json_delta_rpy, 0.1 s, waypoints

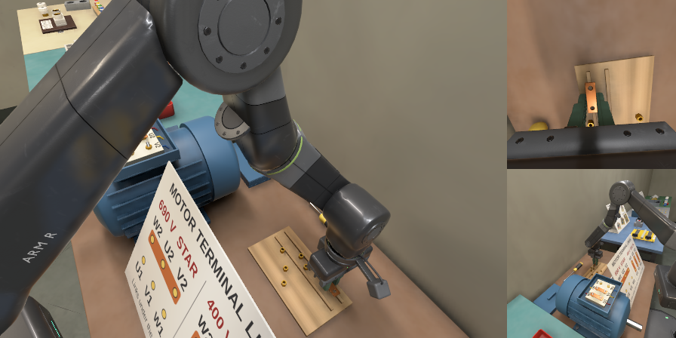R 588 -200 28, 0 0 -100, -96 29 0, 15. Base. Camera 270 -278 629, 52 49 -70, 69 -72 1

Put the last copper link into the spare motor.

{"arm": {"position": {"x": -0.4, "y": -0.1, "z": 18.2}, "rotation": {"roll": 0.1, "pitch": 0.2, "yaw": 0.8}, "grip": 0.00}, "base": {"forward": 0.5, "left": 0.5, "turn_left": 0.0}}
